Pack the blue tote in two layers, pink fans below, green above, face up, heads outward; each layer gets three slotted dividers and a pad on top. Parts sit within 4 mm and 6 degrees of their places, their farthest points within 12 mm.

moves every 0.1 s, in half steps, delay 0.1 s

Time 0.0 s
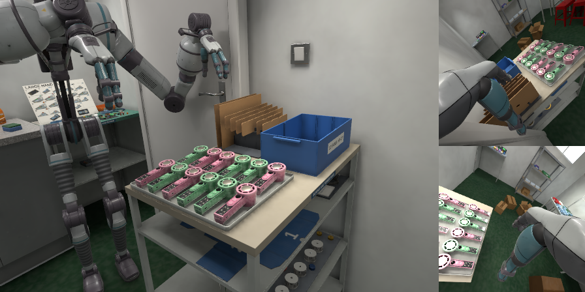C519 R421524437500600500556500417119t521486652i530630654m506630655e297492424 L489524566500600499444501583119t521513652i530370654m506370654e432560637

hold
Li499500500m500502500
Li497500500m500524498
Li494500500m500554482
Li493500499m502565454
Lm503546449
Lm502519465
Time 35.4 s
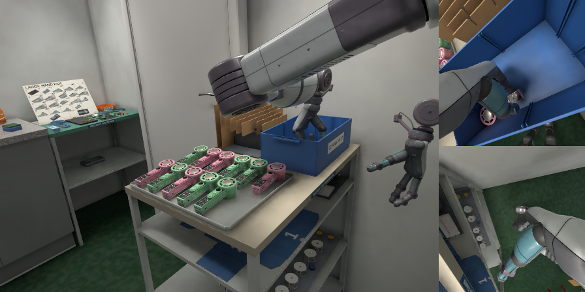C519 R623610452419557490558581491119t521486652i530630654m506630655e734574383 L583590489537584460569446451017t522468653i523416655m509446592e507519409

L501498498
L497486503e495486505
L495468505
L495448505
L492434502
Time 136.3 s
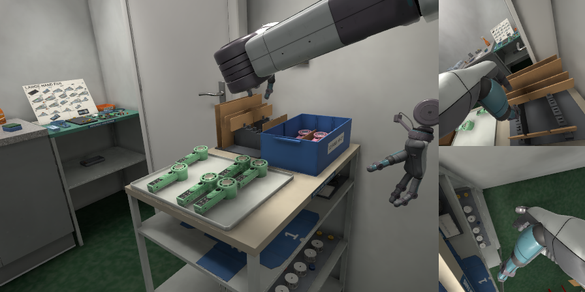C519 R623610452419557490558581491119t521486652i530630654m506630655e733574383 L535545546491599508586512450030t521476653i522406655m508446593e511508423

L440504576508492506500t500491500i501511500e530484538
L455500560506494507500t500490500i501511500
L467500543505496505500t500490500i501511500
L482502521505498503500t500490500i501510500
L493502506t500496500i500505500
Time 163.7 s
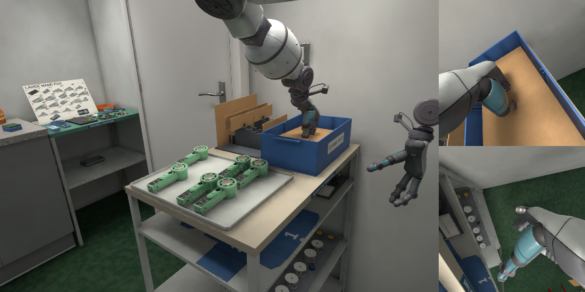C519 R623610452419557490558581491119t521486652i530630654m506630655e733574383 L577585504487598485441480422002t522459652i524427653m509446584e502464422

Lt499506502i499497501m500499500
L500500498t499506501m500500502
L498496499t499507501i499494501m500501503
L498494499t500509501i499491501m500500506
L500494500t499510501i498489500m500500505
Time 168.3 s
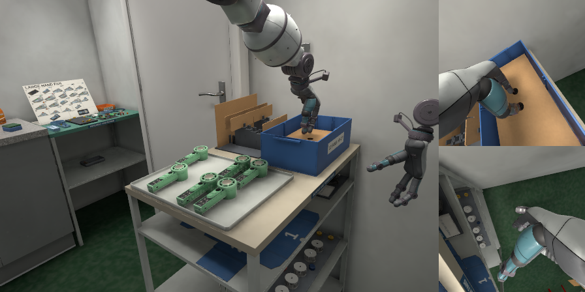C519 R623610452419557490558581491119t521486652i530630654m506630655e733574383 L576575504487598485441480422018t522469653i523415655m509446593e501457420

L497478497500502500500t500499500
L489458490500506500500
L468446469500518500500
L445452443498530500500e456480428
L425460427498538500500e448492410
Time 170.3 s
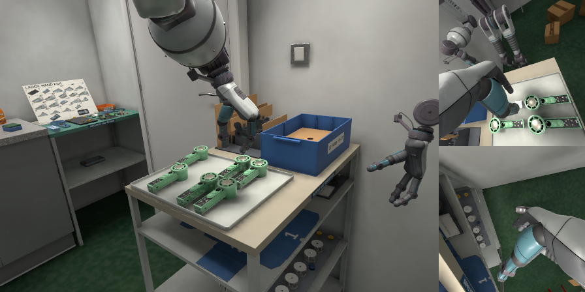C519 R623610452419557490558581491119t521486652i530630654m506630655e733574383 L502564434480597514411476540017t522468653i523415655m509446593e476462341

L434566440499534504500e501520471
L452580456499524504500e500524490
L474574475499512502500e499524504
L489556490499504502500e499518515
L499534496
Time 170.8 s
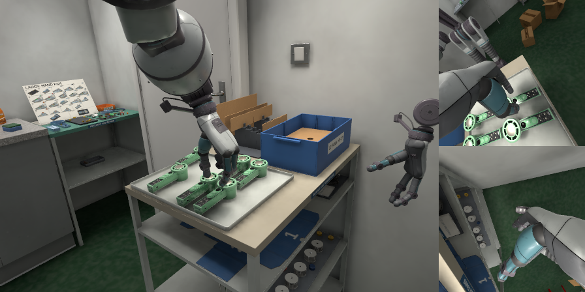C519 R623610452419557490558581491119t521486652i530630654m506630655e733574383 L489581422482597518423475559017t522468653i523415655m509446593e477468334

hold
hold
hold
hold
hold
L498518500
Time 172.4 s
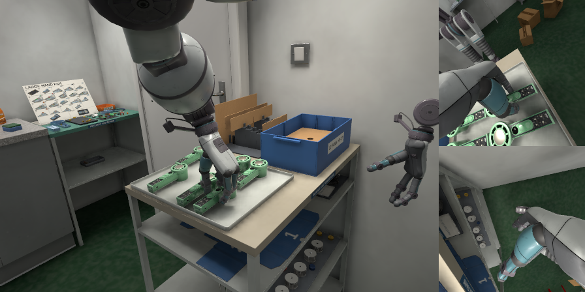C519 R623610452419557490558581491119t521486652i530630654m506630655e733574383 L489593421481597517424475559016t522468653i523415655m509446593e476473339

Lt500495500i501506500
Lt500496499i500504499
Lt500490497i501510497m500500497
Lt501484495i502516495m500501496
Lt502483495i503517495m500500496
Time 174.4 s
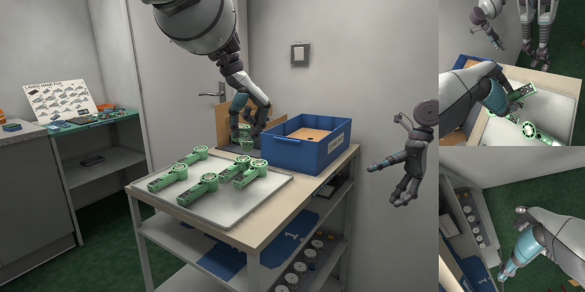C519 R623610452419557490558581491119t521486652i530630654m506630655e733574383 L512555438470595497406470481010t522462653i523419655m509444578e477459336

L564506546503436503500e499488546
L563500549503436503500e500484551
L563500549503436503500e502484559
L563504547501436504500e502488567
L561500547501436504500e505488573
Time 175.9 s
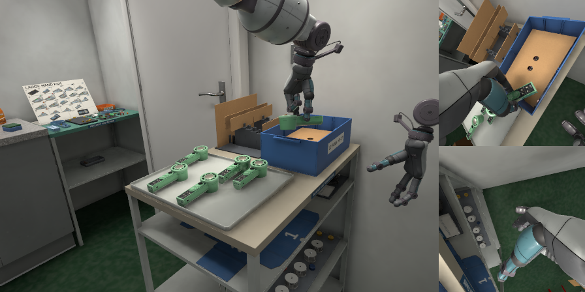C519 R623610452419557490558581491119t521486652i530630654m506630655e733574383 L563555472508592462542462417010t522462653i523419655m509444578e488454398

L550512535496446501500e542510574
L539516528498458500500
L526522516498472500500
L512514507500486500500
hold
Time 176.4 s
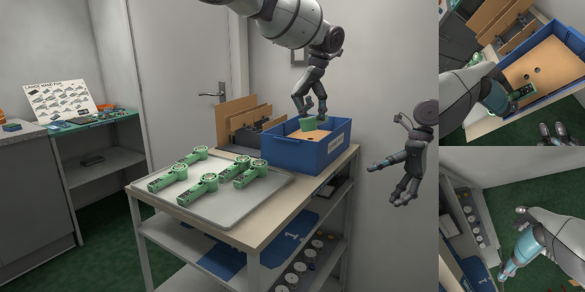C519 R623610452419557490558581491119t521486652i530630654m506630655e733574383 L576559481524591467573461444010t522462653i523419655m509444578e497459415

hold
hold
hold
L498514499500502498500
L493532496499502494500
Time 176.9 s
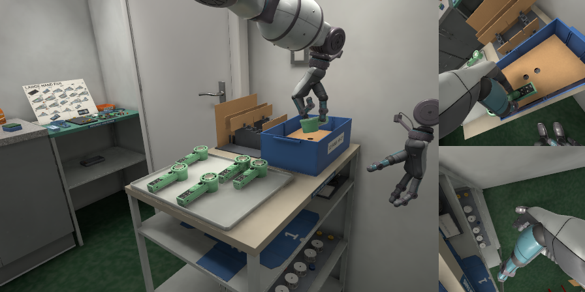C519 R623610452419557490558581491119t521486652i530630654m506630655e733574383 L576560481525591468574461446010t522462653i523419655m509444578e498460415

L492552494
L495558495t502485496i503519494e500532502
L501554496e504526507
L501540498e503522505
L503532497e503520503
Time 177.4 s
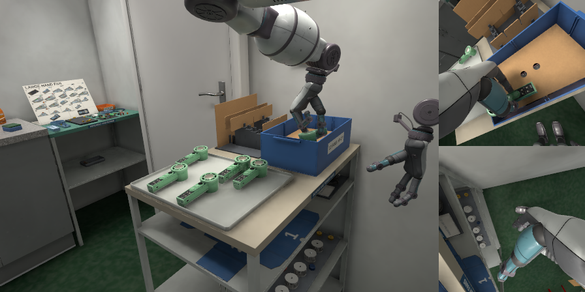C519 R623610452419557490558581491119t521486652i530630654m506630655e733574383 L575572480527590467573458445010t522462653i524420655m509444578e497467415

L500518500e502510501
L500510500e500504502
hold
hold
L500496500
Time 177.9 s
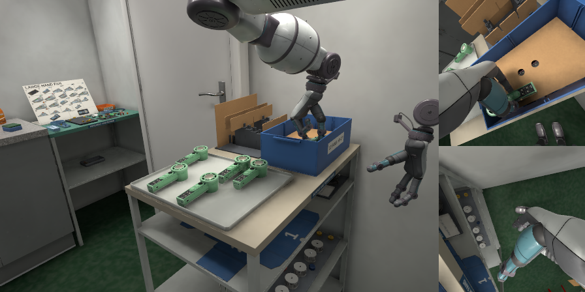C519 R623610452419557490558581491119t521486652i530630654m506630655e733574382 L576578480527590467572458445010t522462653i524420655m509444578e498471416

hold
hold
L500500500t501492498i501510497
Lt500499500i500501500
Lt500501500i500499500
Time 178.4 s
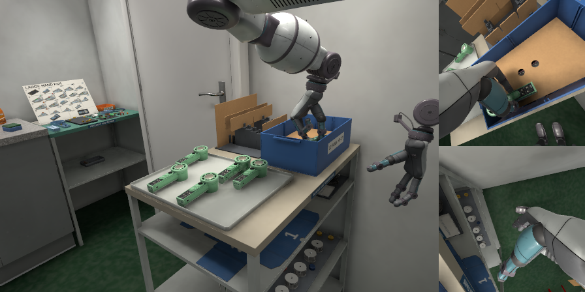C519 R623610452419557490558581491119t521486652i530630654m506630655e733574383 L576577480527590467573458445010t522462653i524419655m509444578e498470416

hold
Lt500501500i500500499
Li500499500
Lt500503500i500498500
Li500498500
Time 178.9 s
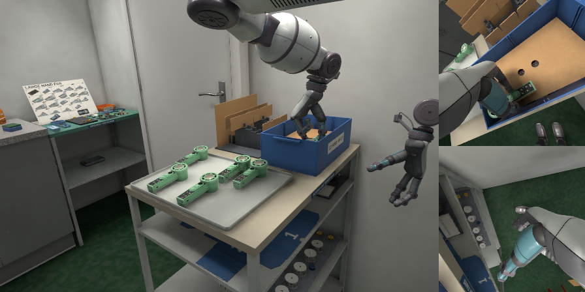C519 R623610452419557490558581491119t521486652i530630654m506630655e733574383 L576577480527590467573458445014t522465653i523417655m509444578e498470416

hold
Lm500501504
L504500507500500498500i499500500m500501507
L511498522497500495500t500501500i499501500m500500507
L517498535494500493500m500500508
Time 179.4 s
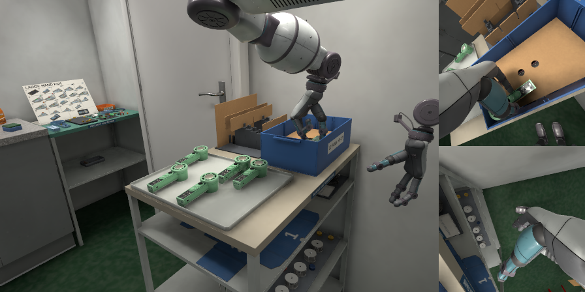C519 R623610452419557490558581491119t521486652i530630654m506630655e733574383 L576577480527590467572458445017t522467653i523415655m509445582e498471416

L520496540494500493500m500500503
L520496534494500493500m499500503
L522498522497500495500m499500503
L518498508e511500514
L516500496500500498500m500500502e506496509
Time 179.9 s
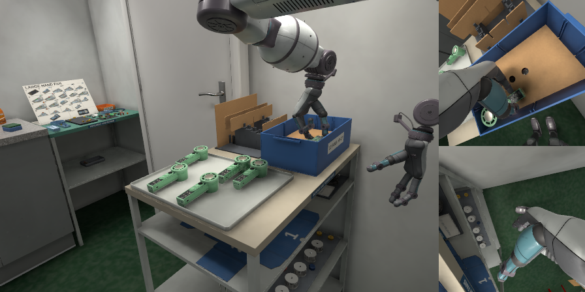C519 R623610452419557490558581491119t521486652i530630654m506630655e733574383 L582577489533587462570451448017t521468653i523415655m508445590e502473422

L510500491m500500502
hold
L498490500
L497476505
L495456503
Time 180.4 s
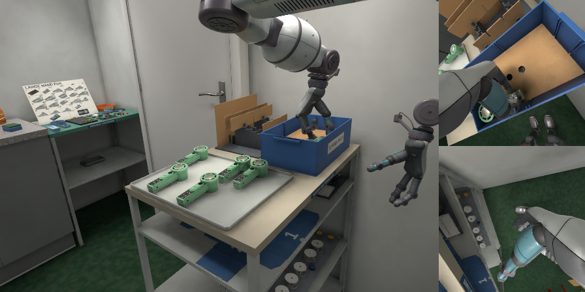C519 R623610452419557490558581491119t521486652i530630654m506630655e733574383 L584576488533586462569450448017t521468653i523415655m508445593e503472423

L490438500
L471434489503500503500e479454470
L439444469505500505500e461452441
L413460453508500506500e447462416
L401476446510498506500e442474403
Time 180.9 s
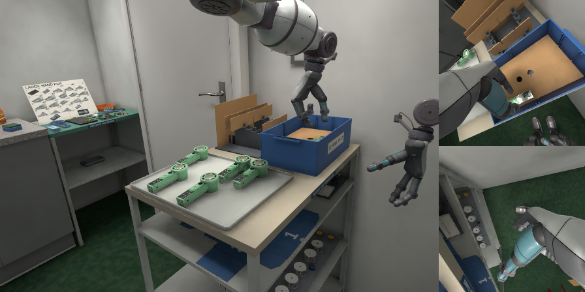C519 R623610452419557490558581491119t521486652i530630654m506630655e733574383 L577561486531588464570453447017t521468653i523415655m508445593e498463415

L400488444510500506500e445482398
L401492446510500506500e450486393
L401496447508500508500e456492391
L401502446508500508500e464498391
L400510444510500508500e470504390
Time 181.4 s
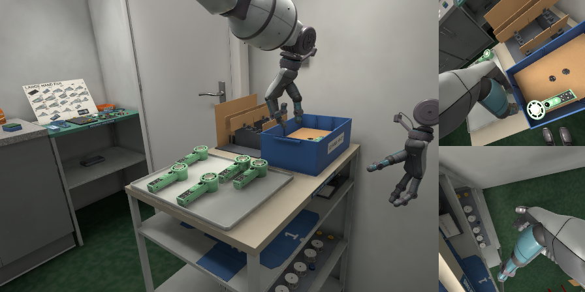C519 R623610452419557490558581491119t521486652i530630654m506630655e733574383 L549558471526593473573463443017t521468653i523415655m508445593e483458387

L399520446510500508500e474510389
L405536447508500506500e480520398
L413550453508500506500e487526411
L429568461508500506500e493536436
L450584473505498505500e496540464
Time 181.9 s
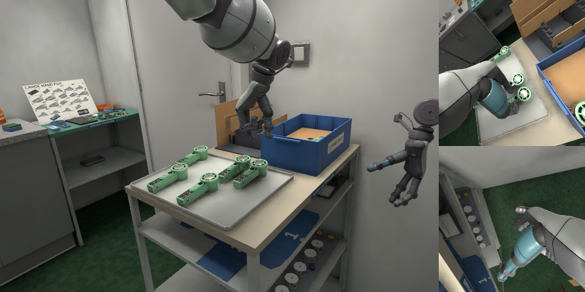C519 R623610452419557490558581491119t521486652i530630654m506630655e733574383 L523565457520596481575472440017t521468653i523415655m508445593e477462358

L472580486e498540490
L489566496502500501500e499532506
L498542500
L502518500
hold
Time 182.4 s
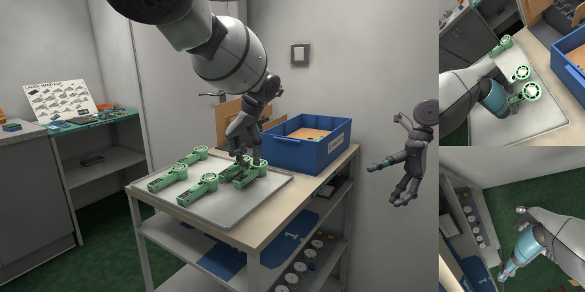C519 R623610452419557490558581491119t521486652i530630654m506630655e733574383 L516583453519597484576475440017t521468653i523415655m508445593e476471355

hold
L500500500
hold
hold
L498516500
L497534503498498500500
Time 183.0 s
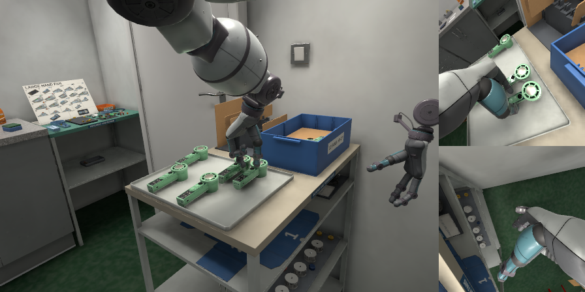C519 R623610452419557490558581491119t521486652i530630654m506630655e733574383 L516584454518597484576476440017t521468653i523415655m508445593e476471355

L498544500
L498538500
L498522500
L500508500
Le501494504
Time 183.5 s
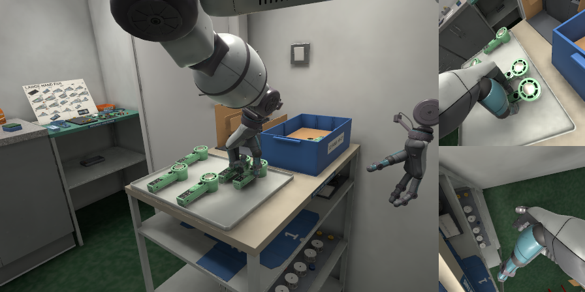C519 R623610452419557490558581491119t521486652i530630654m506630655e733574383 L515593454519597483576475440017t521468653i523415655m508445593e477476358

hold
hold
Lt500499500i500503500
Lt500496500i501506500
Li501506500
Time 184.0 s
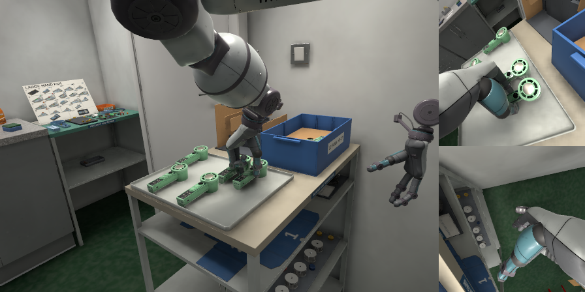C519 R623610452419557490558581491119t521486652i530630654m506630655e733574383 L515593454519597483576475440016t521468653i523417655m508445593e477475358

Lt500496500i501506500
Lt500497499i500505498
Lt501490498i501511497m500500497
Lt501484496i502516495m500501496
Lt502483495i503516495
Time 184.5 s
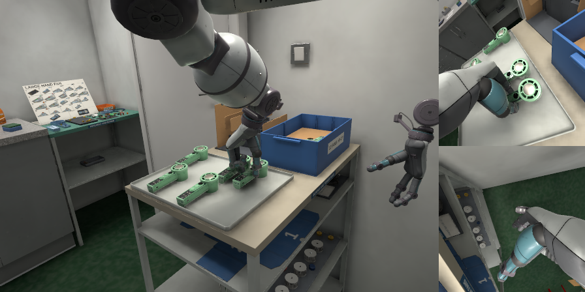C519 R623610452419557490558581491119t521486652i530630654m506630655e733574383 L515593454518597483576475440012t521466653i523421655m508445591e477475358

L500496500t502482495i503517495m500500496
L500478500i503518495m500500496
L500456500m500500496
L502430501t502484496m500500496e498464482
L507410503e498454482
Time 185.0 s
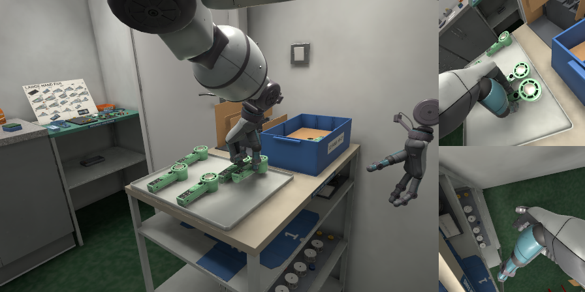C519 R623610452419557490558581491119t521486652i530630654m506630655e733574383 L515586454518597484576475440010t521464653i524421655m508446585e477473357

L519396512m500500496e500450492
L534398521500500498500e502452510
L552406535499500496500m500499497e504454536
L566420546497500495500e508462560
L581434555497500495500e513468581
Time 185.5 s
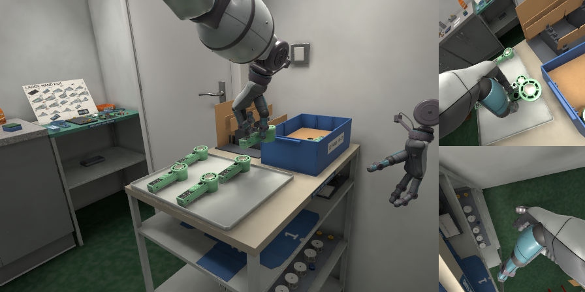C519 R623610452419557490558581491119t521486652i530630654m506630655e733574382 L524561459520597484576474441010t521464653i524421655m508445580e477461357

L589450561497500495500e518474594
L593470562496500493500e522484600
L593476564499500494500e528488602
L595486564499500494500e533494603
L597494563498500492500e539500604
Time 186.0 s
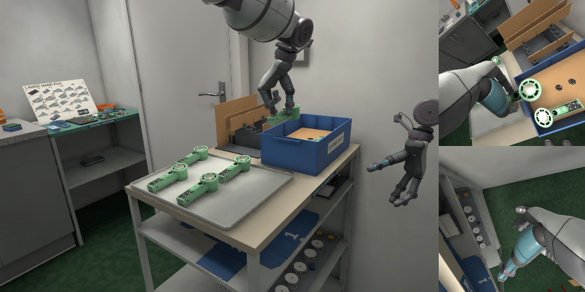C519 R623610452419557490558581491119t521486652i530630654m506630655e733574383 L548550475524595482575470441010t521464653i524421655m508445579e482455382

L595498564498500492500e543506601
L595500564501500494500e548508598
L595502564501498494500e551512595
L595502564501498494500e556514589
L595508564499500494500e560520587
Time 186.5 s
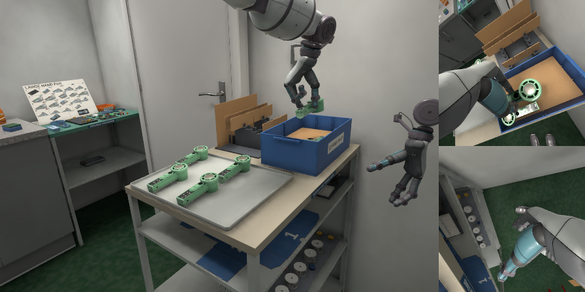C519 R623610452419557490558581491119t521486652i530630654m506630655e733574383 L575550493530593480574464443010t522464653i524421655m508445579e495456410

L593510564501500494500e563520582
L588522559501500494500e561528576
L578528551501500494500e557530565
L553534535e539530544
L527534518501498498500e522526524
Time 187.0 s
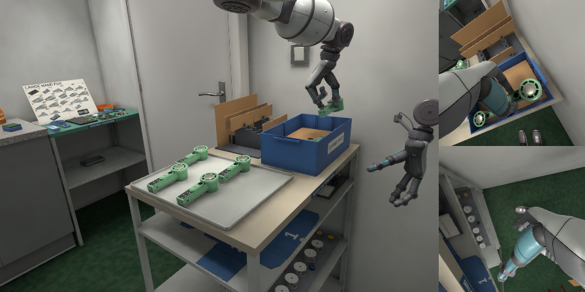C519 R623610452419557490558581491119t521486652i530630654m506630655e733574383 L599556508535591478572459443010t522464653i524421655m508445579e511462432

L507522504e508516506
Le500504498
L498500499
hold
hold
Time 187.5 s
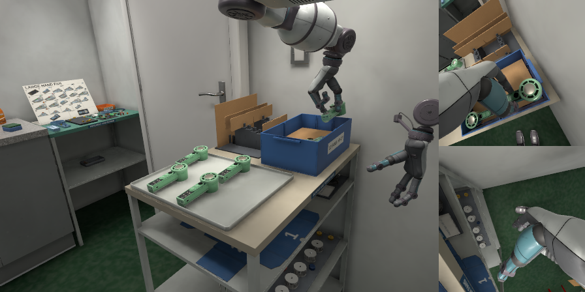C519 R623610452419557490558581491119t521486652i530630654m506630655e733574383 L601560509535591479572459444010t522464653i524421655m508445579e514466435

hold
L500516500502496500500
L501534498504494499500
L503552497504494499500
L504560499e508532506
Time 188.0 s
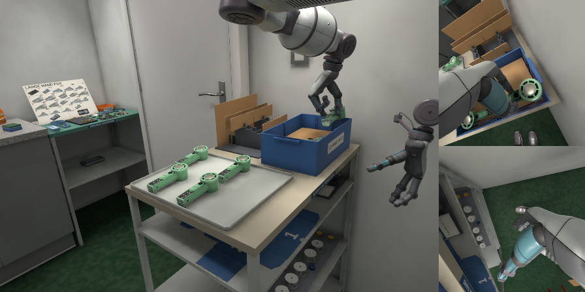C519 R623610452419557490558581491119t521486652i530630654m506630655e733574383 L601565509536591482573460445010t522464653i524421655m508445579e514469435

L502556500
L502544501t503484496m500500499
L502530500
L501520498
L500510498
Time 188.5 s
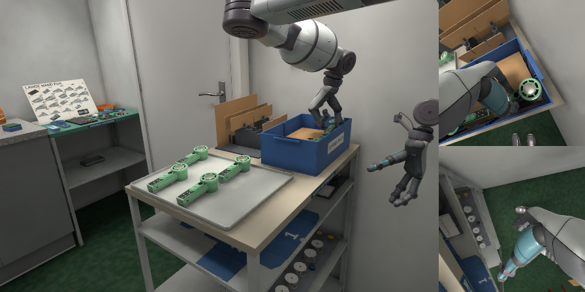C519 R623610452419557490558581491119t521486652i530630654m506630655e733574383 L602577510536591482574460445010t522464653i524421655m508445579e516477436

hold
hold
hold
L500498498
hold
L498498499
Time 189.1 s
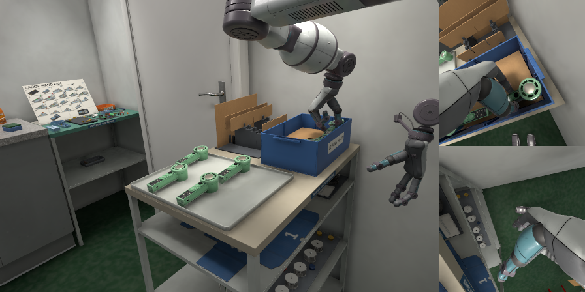C519 R623610452419557490558581491119t521486652i530630654m506630655e733574383 L602578509536592483574460445010t523464653i524421655m508445579e516478436

hold
hold
hold
L502500500t501492498i501510497
Lt500499500i500501500
L500500500t500501500i500499500
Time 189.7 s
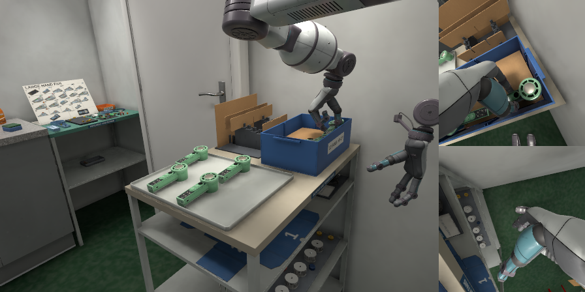C519 R623610452419557490558581491119t521486652i530630654m506630655e733574383 L602578509536592483574460445010t523464653i524421655m508445579e516478436

hold
Lt500501500i500500499
Li500499500
Lt501504500i500497500
Li500497500
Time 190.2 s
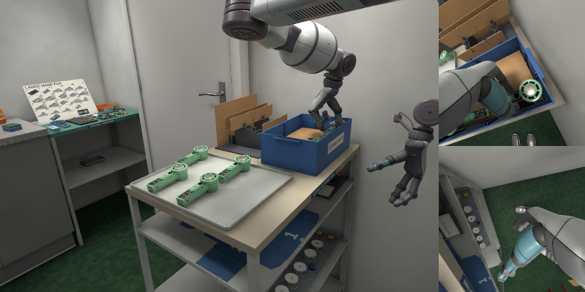C519 R623610452419557490558581491119t521486652i530630654m506630655e733574383 L602578509536592483574460445014t522466653i523418655m508445578e516478436

hold
Lt499500500i500498500m500501503
L492500494498500499500t499499500m500500507
L478498487495500495500i499500500m500500507
L469498481493500489500t499499500m500500508e468496471
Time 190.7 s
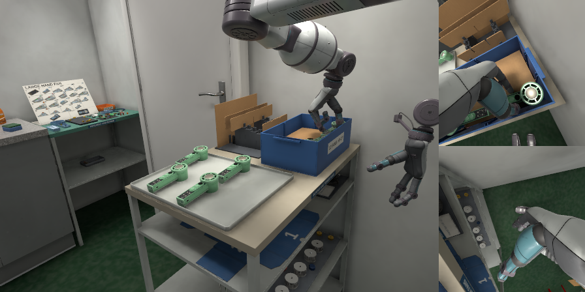C519 R623610452419557490558581491119t521486652i530630654m506630655e733574383 L601578509537591482574460445019t522469653i523414655m508445582e515478436

L463496476493502487500m500500503
L470496476493502489500m500500503
L484498477494500493500i500501499m500500503
L498500482497500495500
L507500488498500499500m500500503
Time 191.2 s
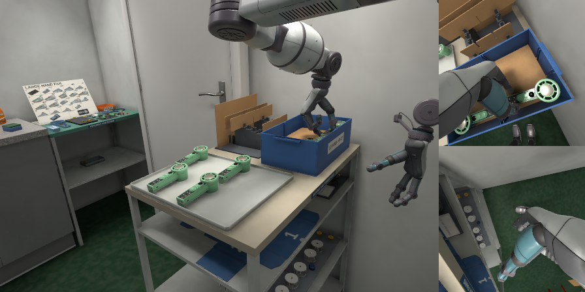C519 R623610452419557490558581491119t521486652i530630654m506630655e733574383 L594577502544587477569450448018t522468653i522415655m509446590e507478427

L510500491
hold
L500492500
L497476503
L493456504
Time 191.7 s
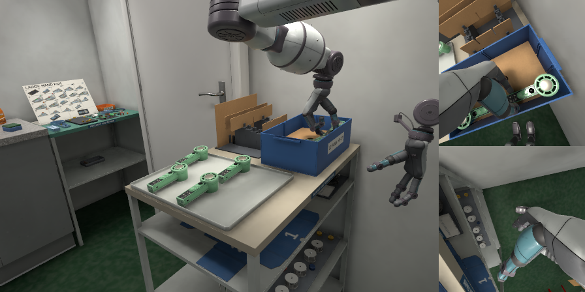C519 R623610452419557490558581491119t521486652i530630654m506630655e733574383 L595576500545586476569449448017t522468653i523415654m509446592e507478427

L490440502e489460490
L471438489500500502500e477454475
L441446469501502504500e457456449
L416462450501502504500e446466429
L404476443501500506500e443472417
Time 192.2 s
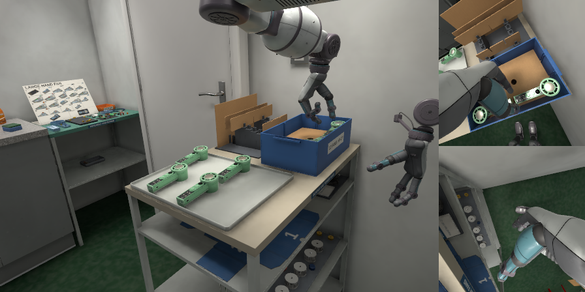C519 R624610452419557490558581491119t521486652i530630654m506630655e733574383 L588562498543587476570451447017t522468653i523415654m509446592e501468421

L402484443501500506500e446476412
L404492443501502506500e450482411
L405494445502502508500e453486408
L403494445502502508500e459488407
L402498443502502508500e466488407
